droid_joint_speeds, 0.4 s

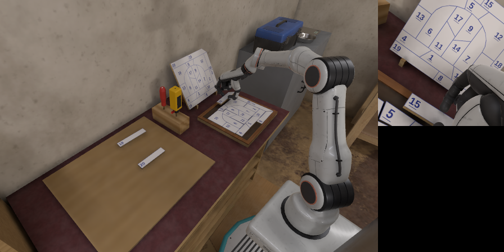R joints 32 26 88 22 51 -73, 678 -262 45, -2 3 -100, 99 13 -2, 10, tips 25 45 155, 25 89 157, 9 64 89, -14 61 80, -31 59 72. Torso joints 408. Base. Camera 80 575 744, 54 -50 -67, -68 -74 1

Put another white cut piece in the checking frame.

[0.01, 0.04, -0.03, 0.01, 0.00, -0.02, 1.00, 0.000, 0.000, 0.000, 0.000, 0.000, 0.000, 0.000, 0.000, 0.000, 0.000, 0.000, 0.000, 0.000, 0.000, 0.000, 0.000, 0.000, 0.000, 0.000]
